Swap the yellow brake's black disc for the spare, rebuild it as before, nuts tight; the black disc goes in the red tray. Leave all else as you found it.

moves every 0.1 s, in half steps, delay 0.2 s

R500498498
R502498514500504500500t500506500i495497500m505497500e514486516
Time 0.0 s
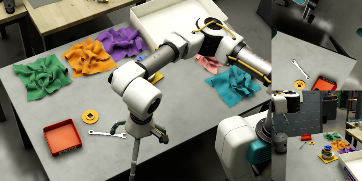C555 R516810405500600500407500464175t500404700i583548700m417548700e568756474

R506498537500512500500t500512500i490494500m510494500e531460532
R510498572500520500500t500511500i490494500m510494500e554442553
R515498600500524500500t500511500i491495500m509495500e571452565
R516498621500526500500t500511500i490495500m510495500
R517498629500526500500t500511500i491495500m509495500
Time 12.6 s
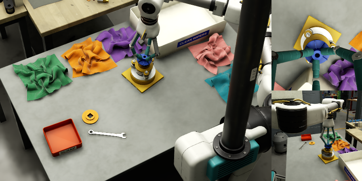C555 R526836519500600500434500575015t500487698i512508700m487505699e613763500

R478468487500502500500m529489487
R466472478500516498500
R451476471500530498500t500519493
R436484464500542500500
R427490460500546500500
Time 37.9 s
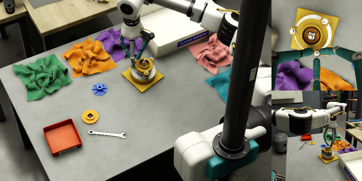C555 R516844522509600497406508466015t500486700i512507699m488507700e595772498

hold
hold
hold
hold
R499506496500502500500
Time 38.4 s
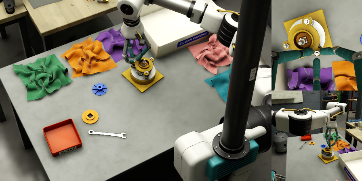C555 R516844522509600498401509509015t500486700i512507699m488507700e595773498

R499512496500504498500t500503500i498499500m503498500
R499514496t500506500i496498500m505497500
R498508498m505497500
Rt500502499i496498500m501500499
R498502498498492502500t500503498i498499499m504498498
R498502498496454501500t500507497i493496497m509495496
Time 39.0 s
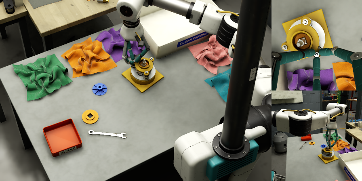C555 R516846522510600497401510511009t500490700i510506699m490505700e595774498

R500500498491410502500t500507498
R500500498489376504500i494497498
R498500498487362505500
R499502496485356505500
R499502496485354503500i496494498m508498498
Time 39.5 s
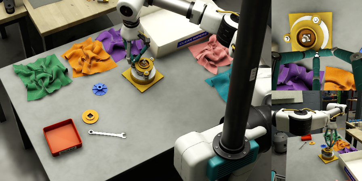C555 R516846522509600497404508472006t500492699i508506699m491504699e595773498

R499502496487354503500
R501502496487354503500
R501502496487352505500
R500502498485352505500
R500502498485352505500
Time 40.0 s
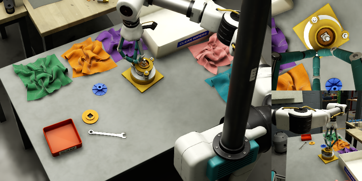C555 R516846522509600497474500403004t500492699i508504699m492504699e595771498

R500502498485354503500
R501504496487354503500
R501504496487354503500
R501504496487354505500
R500504498485354505500
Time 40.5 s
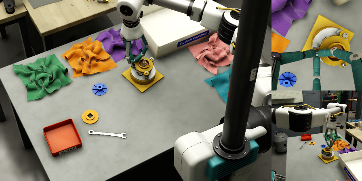C555 R516845522509600497570491429004t500492699i507505699m493504699e594770498

R500504498485354505500
R500504498487352503500
R500504498487352503500
R502504498487352503500
R500504498485354503500
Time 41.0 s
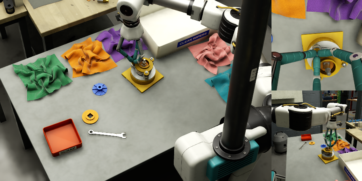C555 R516845522509600497596492525002t500493698i506504698m493504699e595768499

R500504498485354505500
R500506498485354505500
R500506498485354505500i497498499m506497498
R500506498487354503500
R500506498487354503500
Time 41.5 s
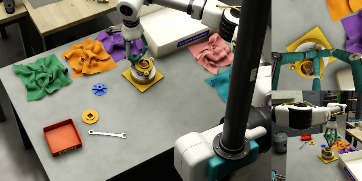C555 R516845522509600497527500596001t500494698i505503698m493503699e595767499

R500506498487352503500
R500506498487360503500
R500506498489398504500
hold
R502504498t500501500i501500500m504500499
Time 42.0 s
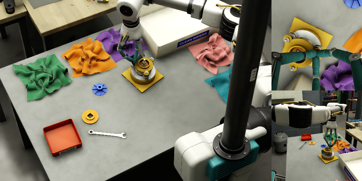C555 R516845522509600498432508573001t500493698i505503698m493502698e594766499

R500500498t500496500i504502501m499503500
R500494498t500493501i507504502m495505501
R500488498t500494501
R500486498i504503501m495504502
Ri501501500m498501500
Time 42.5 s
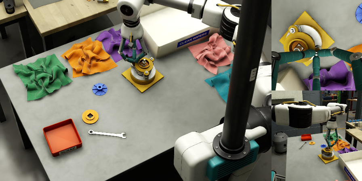C555 R516845522509600497416509554007t500489699i509505698m492504698e595766499

hold
Rm501499500
hold
hold
R499498496505544497500
R499498496509590496500
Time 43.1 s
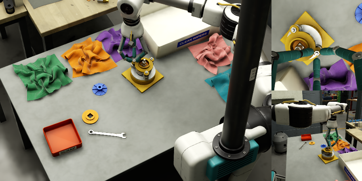C555 R516844522509600497416509554015t500486699i512507699m488507700e595765499

R498498498513626497500
R500498498513640497500
R500498498513644495500
R500498498513644495500
R498498498515644495500
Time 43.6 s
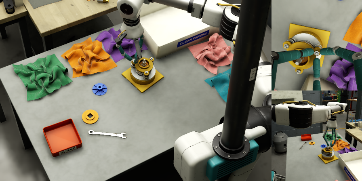C555 R516844522509600497470506595015t500486699i512507699m488507700e595766499

R500498498515644495500
R500498498515644495500
R500498498513646495500
R498498498515646497500
R498496498515644497500
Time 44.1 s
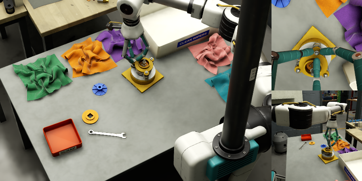C555 R516844522510599497567496575015t500486699i512507699m488507700e595767499

R499498496515644495500
R501498496513644495500
R501498496513644495500
R500498498513644495500
R500496498515646495500
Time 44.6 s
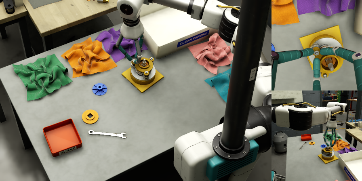C555 R516844522509600497598490480015t500486699i512507699m488507700e595768499

R498498498515646495500
R498498498515644495500
R498498498515644497500
R498498498513644497500
R500498498513644497500
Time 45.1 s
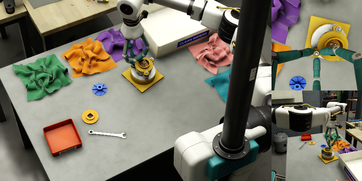C555 R516844522510600497532494406015t500486699i512507699m488507700e595769498

R500498498513646495500
R500498498513646495500
R498496498513646495500
R499496496513644495500e496502499
R499496496513644495500
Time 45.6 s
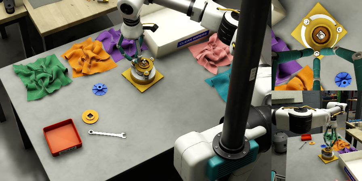C555 R516844522509600497435504424015t500486699i512507699m488507700e595771498

R498498498513636495500
R500498498511598496500
R500498498506554499500
hold
hold
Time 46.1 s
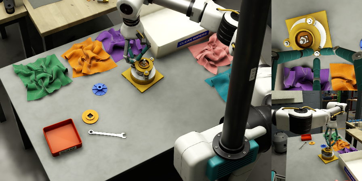C555 R516844522510599497401510504015t500486699i512507699m488507700e595772498

R498498498500502500500
hold
hold
R500506498500502500500
R500514498t500503500i498499500m503499500
R500514498500502498500t500505500i496498500m505497500
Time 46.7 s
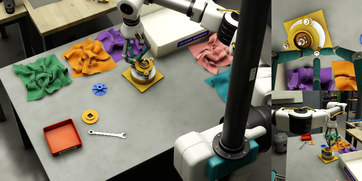C555 R516844522509600497401509509015t500486699i512507699m488507700e595772498

R498510498t500505500i496498500
R499502496t500501500i496498500m500499500
R499502496500494500500t500504498i496497498m505497497
R501502496496454501500t500506497i494496497m509495496
R500502498491410502500t500506498
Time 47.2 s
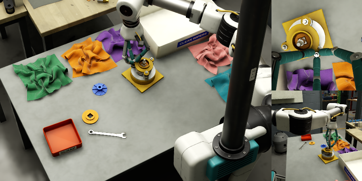C555 R516846522510599497401510510009t500489700i509506700m491505700e594773498

R500500498489376504500i495497498m507495497
R500500498487362505500
R501500496487356505500m509498497
R498500498487354505500
R498498498487354503500i497495499m509499498
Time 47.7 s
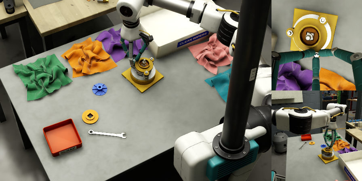C555 R516846522509600497412507453007t500490699i508506699m490503699e595772498

R499498496487354503500
R501498496485354503500i495494498m511502498
R501500496485354503500
R500500498485354503500m508499497
R501500496487354503500i497493498m510501497
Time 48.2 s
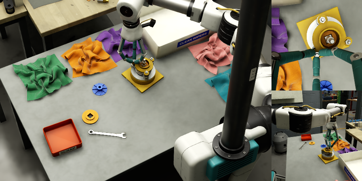C555 R516846522509600497496498400007t500490699i508506699m492504699e595770498

R500500498487354505500i498493498m508497497
R500500498487354505500
R500500498487354505500
R500498498487356505500i494495498m506496498
R500498500487356503500
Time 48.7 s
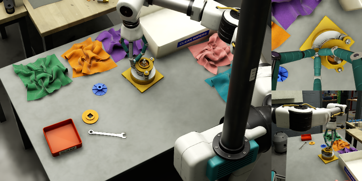C555 R516846522509600497584490446007t500490699i510505699m493506699e595769498

R500498500487356503500
R498498498487354503500
R498500498485354505500
R498500498485354505500t500504499i497495498m507499498
R500500498485354505500i497493498m508499498
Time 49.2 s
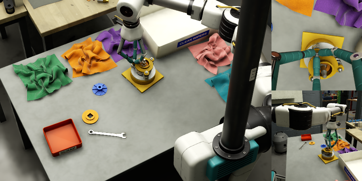C555 R516846522510600497589493545007t500490699i508506699m491504700e595768499

R500500498487354505500m508500497
R500498498487354505500i497490498m508502498
R498498498487354503500t500505498i498489498m508504498
R497498497487354503500
R495498497485354503500
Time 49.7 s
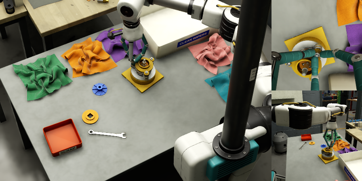C555 R516846522509600497506502600008t500490699i507510699m491501699e595767499

R495498495485362503500
R495498493489400504500m504500499
Rt500504499i500494499m502500500
R499494494498478502500t500502499i499498499m502500499
R499492494t500499500i499501500m501500499
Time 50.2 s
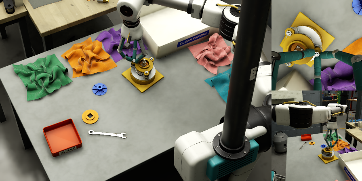C555 R516846523510600497421509561008t500489699i505510699m494506699e594766499

R499486494t500498500i501501500m500500499
R499480496t500498500i502501500
Rm500500499
hold
Ri503498500m497501500
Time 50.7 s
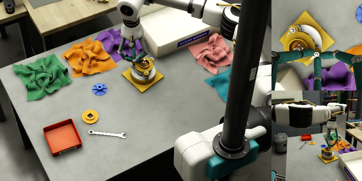C555 R516845522509600497416509553011t500487699i505512699m492506699e595765499

Ri504496501m497501501
Ri504496501m497500501
hold
R498498498502526498500t500499500i501499500
R498498498507568497500i501499500
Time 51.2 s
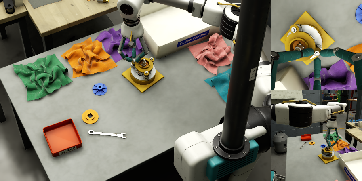C555 R516844522509600497416509553014t500487699i510509699m489507699e595765499

R499498496511610496500
R501498496513632497500
R501496496513640497500
R500496498513644495500
R498498498513644495500
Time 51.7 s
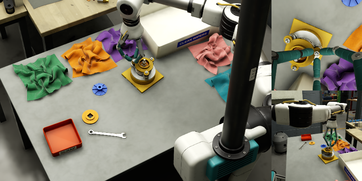C555 R516844522509600497452507587014t500486699i512507700m489507699e595765499

R498498498515644495500
R500498498515644495500
R500496498515646495500
R500498498515646497500
R498498498515646497500
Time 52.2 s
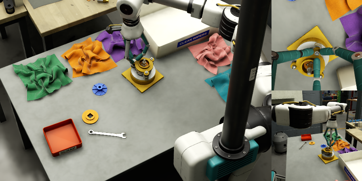C555 R516844522510599497550498587014t500486699i512507700m489507699e595766499

R498498498515644497500
R498496498513644495500
R500498498513644495500
R500498498513644495500
R500498498515644495500
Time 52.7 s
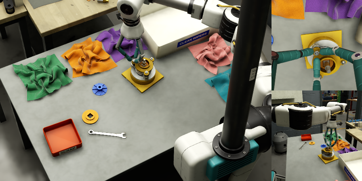C555 R516844522509600497600491501014t500486699i512507700m489507699e595767499

R501498496515646495500
R499496496515646495500
R498498498513646497500
R498498498513644497500
R500498498513644495500
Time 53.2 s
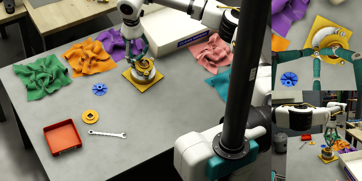C555 R516844522509600497551493414014t500486699i512507700m489507699e595769499

R500496498515644495500
R498496498515644495500
R499498496515644495500
R498498498513646495500
R498498498513646497500e496504499
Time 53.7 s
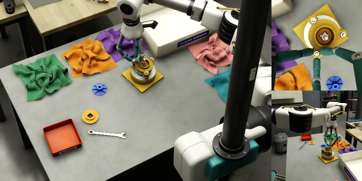C555 R516844522509600497452502412014t500486699i512507700m489507699e595770498

R500498498513646497500
R500498498513620497500
R500496498509576498500
hold
hold
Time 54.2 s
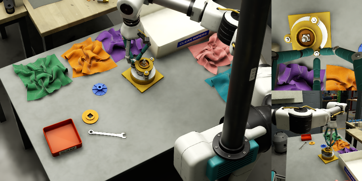C555 R516844522509600497401509494014t500486699i512507700m489507699e595771498

hold
hold
R499508496
R501514496500502500500t500502500i497498500m502499500
R501516496t500504500i496497500m504498500
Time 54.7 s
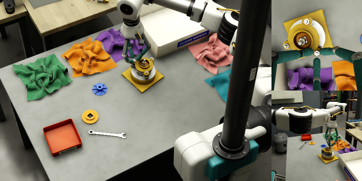C555 R516844522509600497401509510014t500486699i512507700m489507699e595771498

Ri495497500m504498500
Rt500504500i499500500m499500500
R500502498498492500500t500503499i495497498m505497498
R500502498496454501500t500506498i490494496m510494496
R498500498491410502500
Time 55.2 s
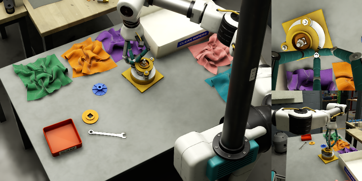C555 R516846522509600497401509511010t500489699i509505700m490506700e595772498

R498500498489376504500t500505498i491495496
R498500498487360503500
R500500498487356503500m510497497
R500500500487354503500i495494498m510499497
R500498500487354505500
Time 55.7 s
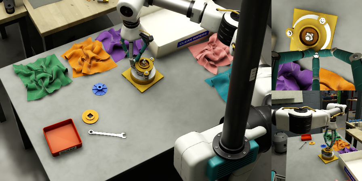C555 R516846522509600497412507453007t500489699i507505699m490503699e595772498

R500498498485354505500i495492497m511501497
R500498498485354503500m513503497
R498500498487354503500
R500498498487354503500m509497497
R500498498487356505500
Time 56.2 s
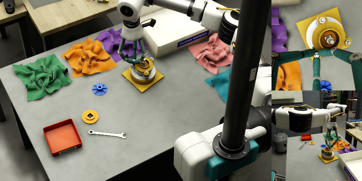C555 R516846522509600497496497400007t500490699i508505699m492506699e595770498

R500498498487356505500
R498498498487354505500i493494497m507495497
R498498498487354505500
R498498498487354503500
R498498498487356503500
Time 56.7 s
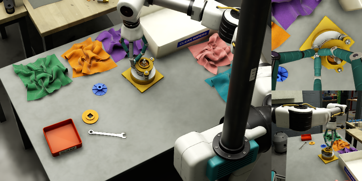C555 R516846522509600497584491446007t500490699i509504699m493506699e595769499

R498500498487354503500
R498500498485354505500m506494497
R498500498485354505500m508497497
R498500498485356505500
R498500498487356505500i495491498m510501498
